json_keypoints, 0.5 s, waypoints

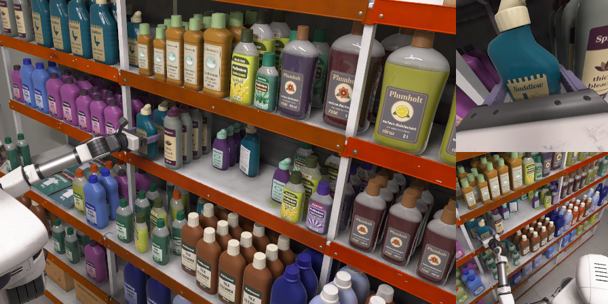R 881 194 1172, 100 -2 -5, -2 -100 -1, 94. Base. Camera -140 -950 1829, 72 54 -43, 62 -79 4
{"arm": {"points": [760.9, 196.3, 1177.7, 882.0, 250.5, 1172.1, 879.5, 136.8, 1171.2]}, "base": [0.0, 0.0, 0.000]}

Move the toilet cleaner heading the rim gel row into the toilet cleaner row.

{"arm": {"points": [767.1, 197.3, 1178.4, 887.8, 251.2, 1173.9, 886.2, 140.2, 1171.8]}}
